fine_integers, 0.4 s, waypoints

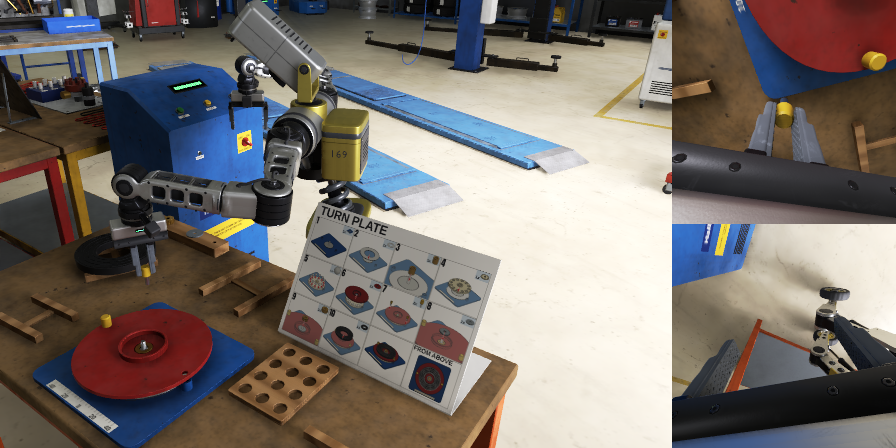R 341 -322 182, 1 0 -100, -97 -26 0, 104. L 272 566 126, 0 -1 -100, 80 61 0, 18. Base. Camera -359 1551 793, 18 -87 -45, -98 -21 1
34080,-32176,18200,-24940,19081,-99,10440,27175,56615,12627,13937,28116,-86,1834,0,0,0

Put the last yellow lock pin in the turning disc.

34078,-32176,18201,-24945,19085,-102,10440,19467,69194,13607,12707,28731,-8,36,-4,4,3
